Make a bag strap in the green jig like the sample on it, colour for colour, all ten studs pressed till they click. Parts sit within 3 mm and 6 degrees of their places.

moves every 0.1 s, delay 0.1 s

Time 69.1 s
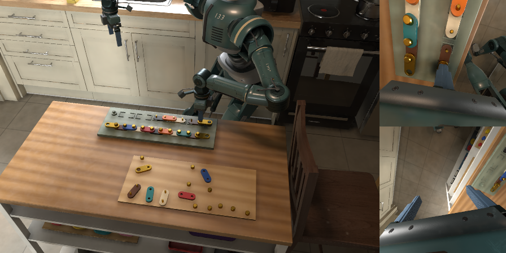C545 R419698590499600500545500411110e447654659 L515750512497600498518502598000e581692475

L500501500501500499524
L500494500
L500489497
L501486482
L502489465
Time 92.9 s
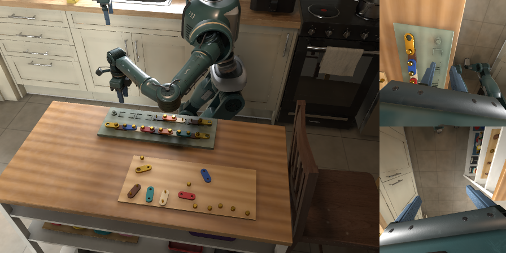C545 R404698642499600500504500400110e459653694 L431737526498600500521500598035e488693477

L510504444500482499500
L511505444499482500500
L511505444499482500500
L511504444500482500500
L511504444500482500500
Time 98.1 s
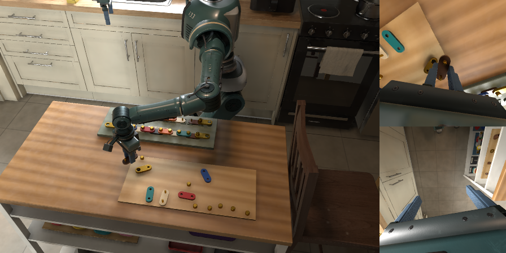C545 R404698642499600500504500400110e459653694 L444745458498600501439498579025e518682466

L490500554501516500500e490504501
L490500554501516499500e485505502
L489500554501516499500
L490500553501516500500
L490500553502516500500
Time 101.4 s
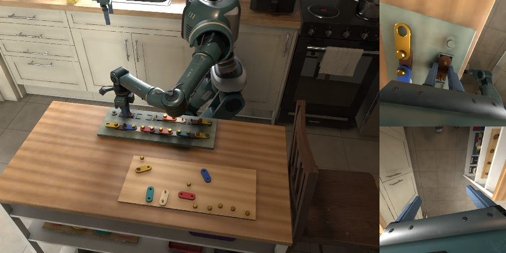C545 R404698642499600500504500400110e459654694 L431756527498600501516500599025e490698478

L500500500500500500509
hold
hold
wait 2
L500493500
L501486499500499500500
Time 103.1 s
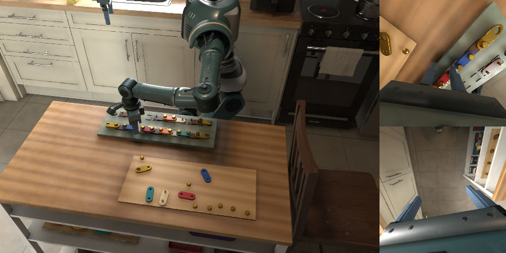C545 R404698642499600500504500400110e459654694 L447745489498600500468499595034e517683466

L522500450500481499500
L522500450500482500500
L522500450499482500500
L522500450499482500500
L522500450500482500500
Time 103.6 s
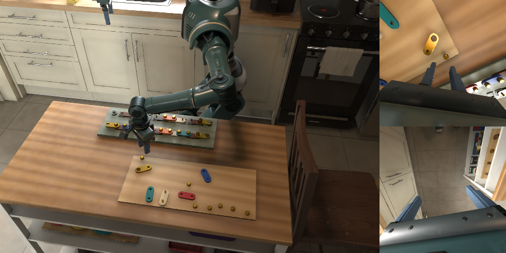C545 R404698642499600500504500400110e459654694 L460745460498600500435499576034e533672466

L522500450500482500500
L522499449499481500500e508498501
L522500450499481500500
L521500451500482500500
L522502451500482499500
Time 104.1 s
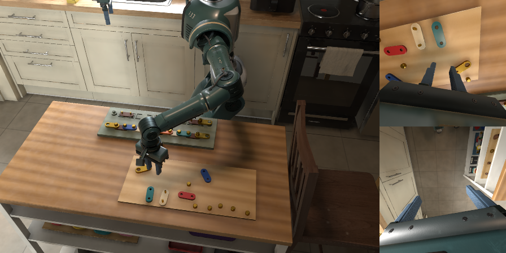C545 R404698642499600500504500400110e459653694 L471745433498600500413499550034e536671467

L519506457499482500500
L516511464499482500500
L510514478499485500500
L504513490499488500500
L501507497500493500500
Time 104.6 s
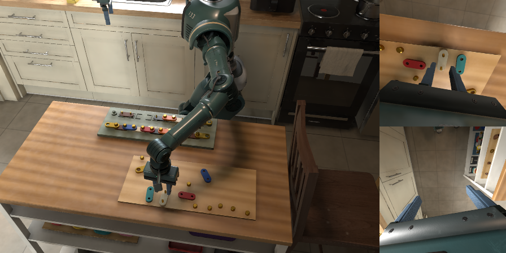C545 R404698642499600500504500400110e459653694 L477750417499600499403499525034e532674466

hold
hold
L500500500
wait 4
L500506500
L500513500
L500516500
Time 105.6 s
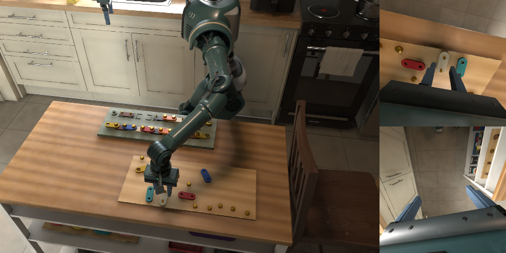C545 R404698642499600500504500400110e459653694 L478753417499600500402499521034e530675466

L500515500
L500511500
L501507500
L500504500
hold
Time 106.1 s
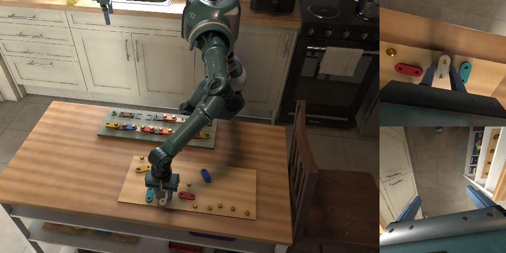C545 R404698642499600500504500400110e459653694 L478759417499600500402499521034e528677466

hold
L500500500500500500466
hold
hold
hold
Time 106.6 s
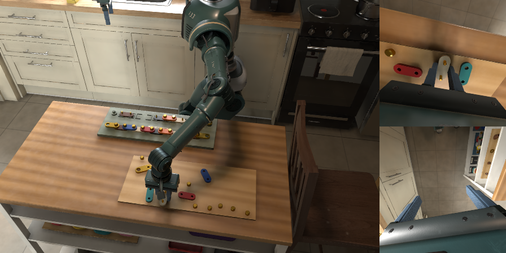C545 R404698642499600500504500400110e459653694 L478759417499600500402499521025e528677466

hold
hold
L500493501
L499486502
L498475508500504500500
L495468518500510500500
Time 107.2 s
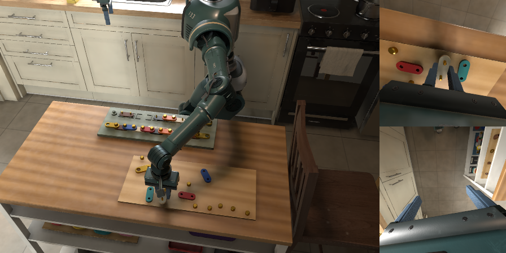C545 R404698642499600500504500400110e459653694 L477754418499600500403499523025e531674466

L491472531500515500500
L488483542501517500500e517490503
L487493549501518500500
L487498550502518500500
L487500550502518500500
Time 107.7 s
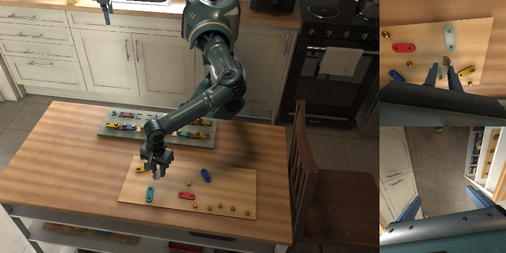C545 R404698642500600500504500400110e459654694 L472745437499600500412499548025e538669467

L486500550501518500500
L486500550501519500500
L487500550502519500500
L487501550502518500500
L487501550501518500500
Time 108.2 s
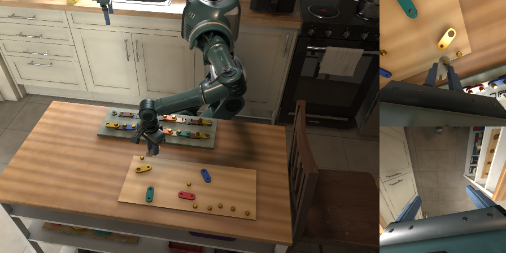C545 R404698642499600500504500400110e459653694 L465745467499600502436498577025e538669467

L486500551501519500500
L487500550501518500500
L487500550501518500500
L487500550501518500500
L486500550501518500500
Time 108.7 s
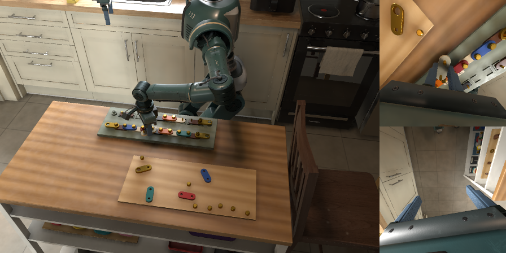C545 R404698642499600500504500400110e459653694 L459745493500600503465498594025e528676466

L486500550501518500500
L487501550501518500500
L488504549501519500500e463522506
L489511543501519499500e464520508
L491517534501518499500
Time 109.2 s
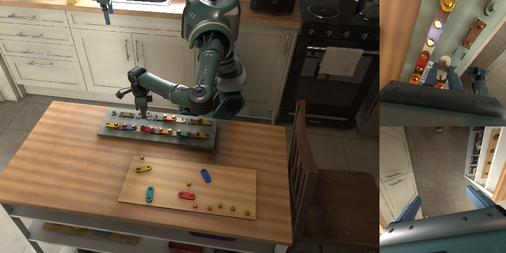C545 R404698642499600500504500400110e459653694 L452747519501600503499497600025e509688468

L495518519501515500500
L499515507501512500500
L501508501501507500500
hold
hold
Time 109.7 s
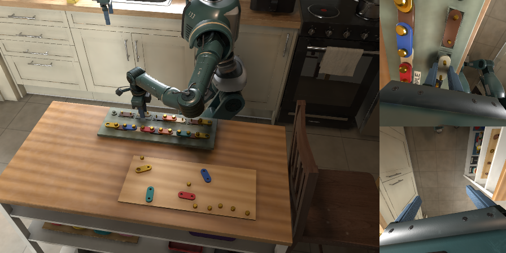C545 R404698642499600500504500400110e459653694 L451753524503600504517496598025e504692470

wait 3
L500503500
L500506500
L500506500499501500500
L499504500
L498503499500500500500
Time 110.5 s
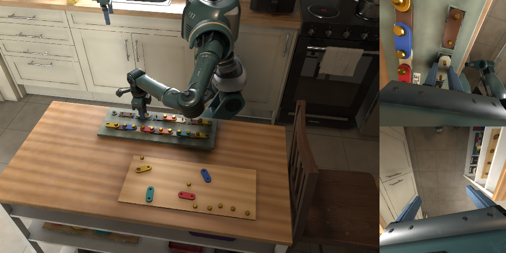C545 R404698642499600500504500400110e459653694 L451755524502600503517497598025e504693471

L498503498
L499504498498500502500
L500506499495500504500
L500506499496499503500
hold
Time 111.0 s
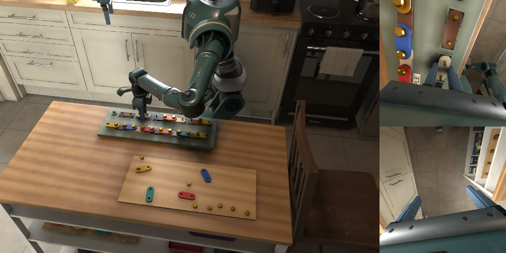C545 R404698642499600500504500400110e459653694 L451755524498600500518500598025e505693470

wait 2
L500502499499500500500
L500499499
L501496500502500498500
L501493501504500496500
hold
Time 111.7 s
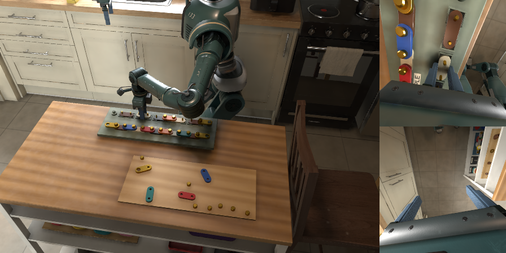C545 R404698642499600500504500400110e459654694 L451755524499600501517499599025e505693470

L500498500501500498500
hold
hold
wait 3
L500503500
L500506500
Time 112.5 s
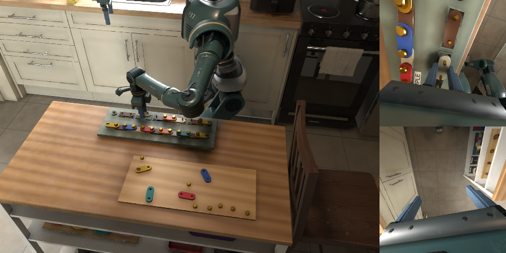C545 R404698642499600500504500400110e459653694 L451753524503600503517496598025e504692470

L500506500
L500504500
L499502499
L498503498500500501500
L499504499498500502500
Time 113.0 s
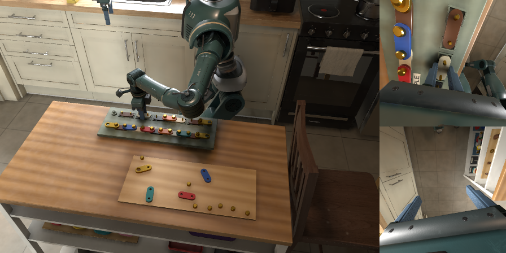C545 R404698642499600500504500400110e459653694 L451755523502600504517496598025e504693471

L500503500496500504500
L500502501
L500501501499500502500
hold
L500501500500500500500
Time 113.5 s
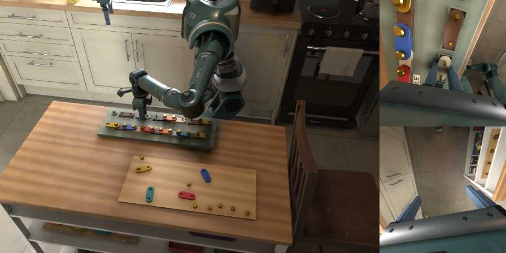C545 R404698642499600500504500400110e459653694 L451756524498600500517501598025e505693471

L500501500500500500510
L500501500500500500509
hold
hold
hold
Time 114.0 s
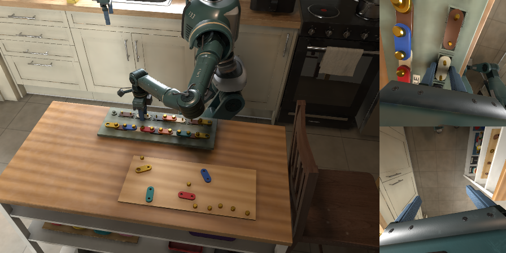C545 R404698642499600500504500400110e459653694 L451757524498600500517501598034e504693471

hold
L500493500
L501486498
L504477489
L509474479
L515480466
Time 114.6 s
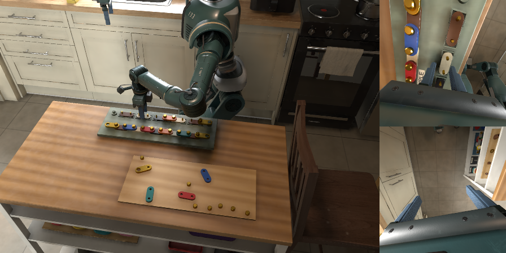C545 R404698642499600500504500400110e459653694 L453748519498600500517501598034e509688469

L520490457
L523497453500501499500
L523499452
L522500453500501500500
L522499452500501500500
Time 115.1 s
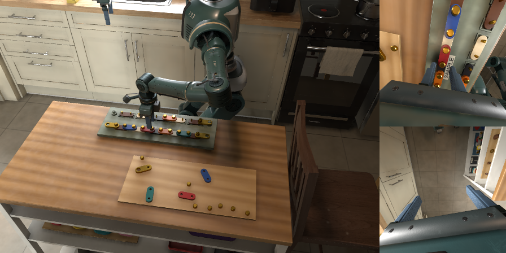C545 R404698642499600500504500400110e459653694 L463746498498600500518501598034e527676466

L523500452500501500500e534480506
L522500452500501500500e529483507
L522500452e524484508
L523500452e520485508
L522499453499501500500e515491506
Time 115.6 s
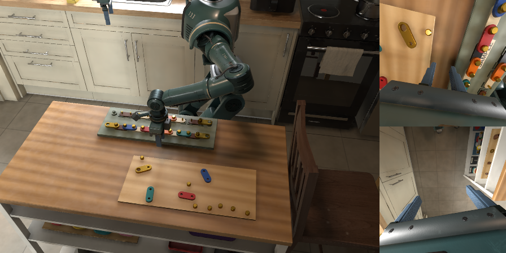C545 R404699642500600500504500400110e459654694 L475746470498600500520500598034e546663470

L522499453
L522500453500501500500
L523501453500501499500
L522500453
L522500453500501500500
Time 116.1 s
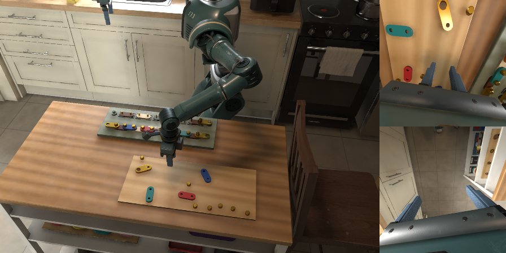C545 R404698642499600500504500400110e459653694 L485746447499600500521500598034e551661471

L522500452500501500500e500507499
L522501453
L519506459499501500500
L516511466
L511514478499501500500
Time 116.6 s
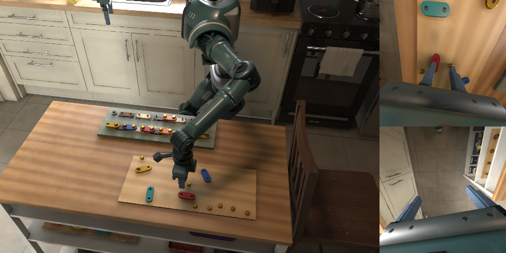C545 R404698642499600500504500400110e459654694 L496748423498600500523500597034e549664471

L505513490
L501508497500501500500
hold
hold
hold
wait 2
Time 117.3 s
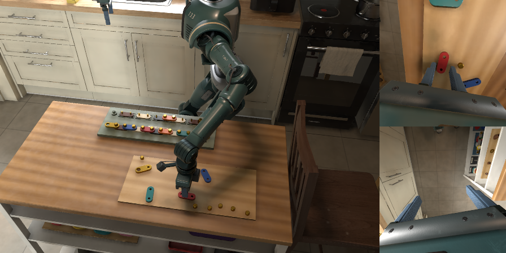C545 R404698642499600500504500400110e459654694 L498752419498600500524501597034e546667469

hold
L500506500
L500512500
L500515499
L500514499
L500511500
L500508500
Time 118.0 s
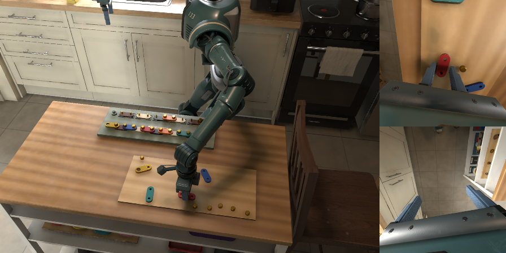C545 R404698642499600500504500400110e459654694 L498757419498600500524501597034e544668468

L500504500
hold
hold
L500500500500500500466
hold
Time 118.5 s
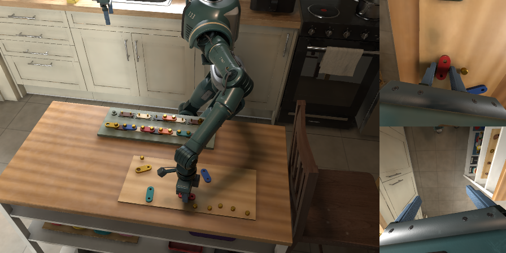C545 R404698642499600500504500400110e459654694 L498759419498600500524501597034e543669468

hold
hold
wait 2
L500494500
L499486502
L497475508
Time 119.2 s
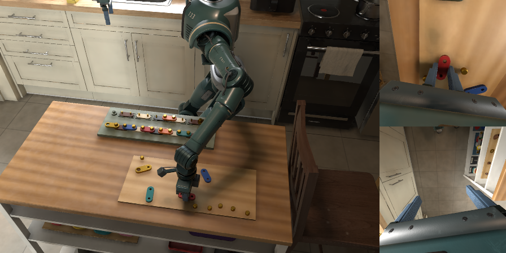C545 R404698642499600500504500400110e459654694 L498759419498600500524501597025e544669468

L494468518e518487507
L488473533500499500500e518488507
L483483544
L480493551
L479497553501499500500
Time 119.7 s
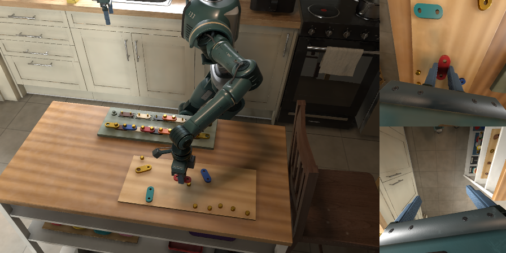C545 R404698642499600500504500400110e459653694 L494746432498600499523501597025e551662472

L479500554
L480500553500499500500e499499500
L480501553500499500500e496503498
L480501553
L480501553501499500500
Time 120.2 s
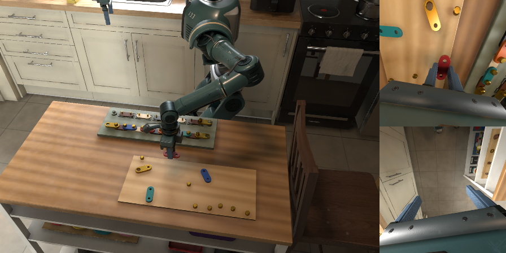C545 R404698642499600500504500400110e459654694 L483745460498600499522501598025e552660472

L480500553501498500500
L479500553
L479500553
L480501554500499500500
L480501554
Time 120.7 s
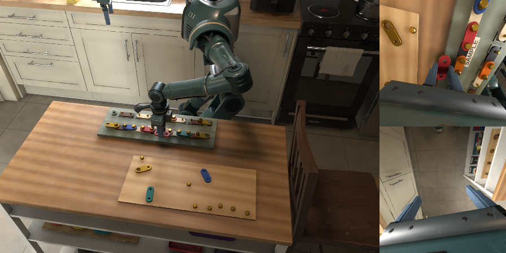C545 R404698642499600500504500400110e459654694 L472745491499600500520501598025e538668467

L480500554501499500500
L480500552501499500500
L482502547500498500500
L485504539
L491508524e474514504
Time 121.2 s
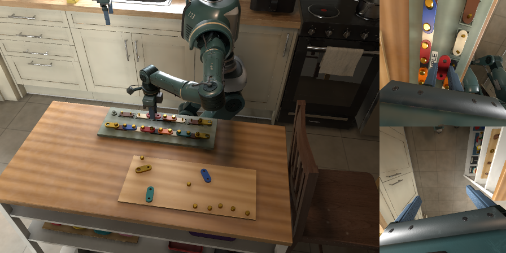C545 R404698642499600500504500400110e459654694 L463745515499600500518501598025e520682466

L496511510e489505502
Le499502500
L501503500
hold
hold
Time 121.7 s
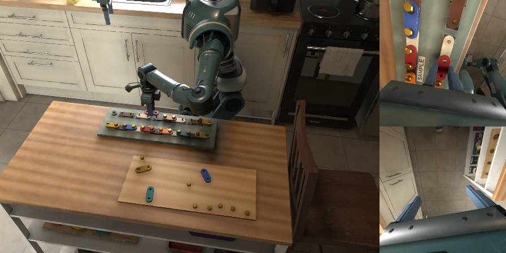C545 R404698642499600500504500400110e459653694 L461749522499600500517500598025e513687468

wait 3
L500503500
L500505500500499500500
L500507501
L500507501
L500508500
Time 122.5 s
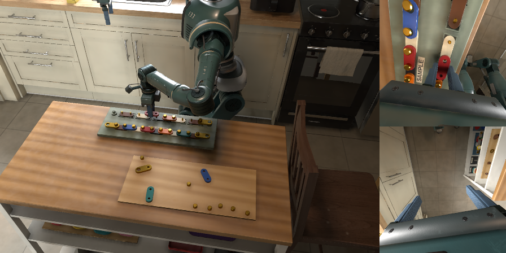C545 R404698642499600500504500400110e459653694 L461751522499600500517500599025e513688468

L500508500
L500507500
L500504500
L500502500
hold
